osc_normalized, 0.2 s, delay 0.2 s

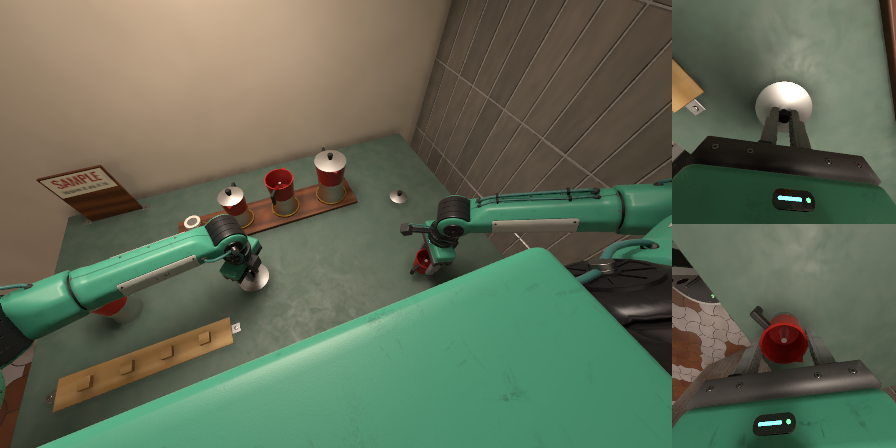R 342 -391 53, 0 0 -100, 96 -29 0, 62. L 490 88 32, 0 0 -100, 76 -65 0, 16. Base. Camera 122 -28 718, 53 -21 -82, -36 -93 0

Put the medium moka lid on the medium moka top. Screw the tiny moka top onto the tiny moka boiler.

[0.001, -0.005, 0.059, 0.000, 0.000, 0.000, 0.04, 0.001, -0.001, 0.069, 0.000, 0.000, 0.000, 0.87, 0.000, 0.000, 0.000]
